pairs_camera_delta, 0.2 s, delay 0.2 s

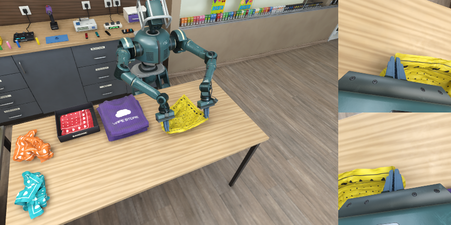R -14 108 1307, 11 91 40, -90 26 -34, 2. L 258 26 1408, 12 91 40, -90 27 -34, 3. Base. Camera 1102, 6 -69 -72

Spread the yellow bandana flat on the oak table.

R: position x=-11 y=-60 z=-18 rotation rx=+0.2 ry=+0.0 rz=+0.0 grip=-2 | L: position x=-11 y=-61 z=-18 rotation rx=+0.1 ry=+0.0 rz=+0.0 grip=-3 | base forward=+0 left=+0 turn_left=+0.0
